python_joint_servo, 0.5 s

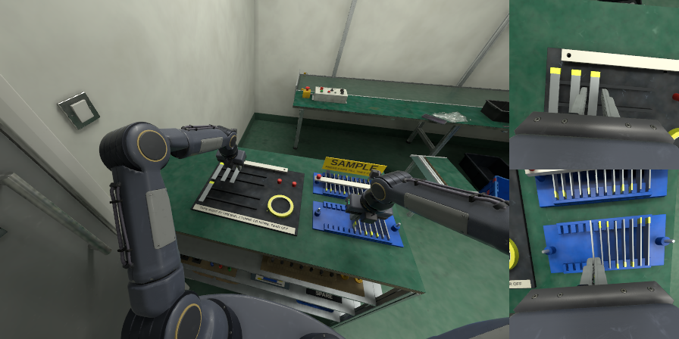R joints 15 19 22 110 -40 45 28, 465 -227 78, 24 1 -97, 1 -100 0, 2. L joints 4 39 5 81 -32 43 14, 622 247 57, 34 -1 -94, -3 -100 0, 27. Torso joints 498. Base. Camera 53 20 635, 69 17 -70, 24 -97 0
right.servo_j([0.262, 0.331, 0.376, 1.928, -0.690, 0.793, 0.493])
right.gripper.move(0.002)
left.servo_j([0.078, 0.679, 0.086, 1.408, -0.551, 0.755, 0.240])
left.gripper.move(0.027)
torso.move(0.498)
base.move(0.000, 0.000, 0.000)

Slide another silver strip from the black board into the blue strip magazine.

right.servo_j([0.245, 0.382, 0.339, 1.948, -0.755, 0.735, 0.548])
right.gripper.move(0.000)
